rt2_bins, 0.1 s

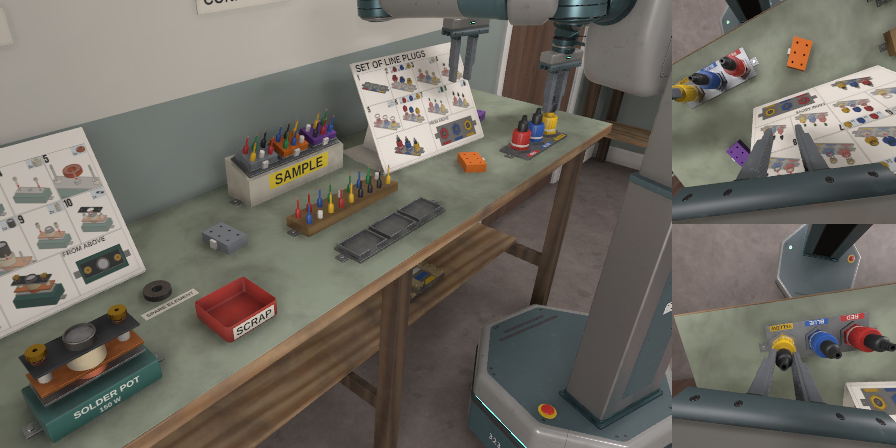R 414 -162 94, 0 0 -100, -2 100 0, 28. L 519 117 197, 0 0 -100, 0 100 0, 41. Base. Camera -701 1177 651, 75 -41 -52, -47 -88 0

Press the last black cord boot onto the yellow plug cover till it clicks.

0 128 128 125 128 128 128 216 128 128 128 128 128 128 174 128 128 128
